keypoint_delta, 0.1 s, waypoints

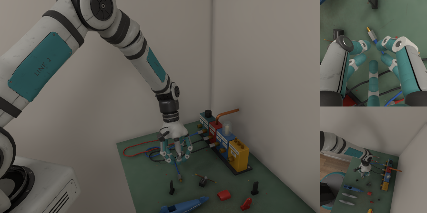R 10 593 663, 7 94 -33, -18 34 92, 28, tips 0 -22 146, 20 -7 146, 13 18 147, -13 18 146, -21 -7 147. Base. Camera 662, -4 48 88, 100 9 0

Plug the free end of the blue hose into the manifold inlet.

R508526462491517528492504542t500500500i500500500m500500500r500500500l500500500 B500500500
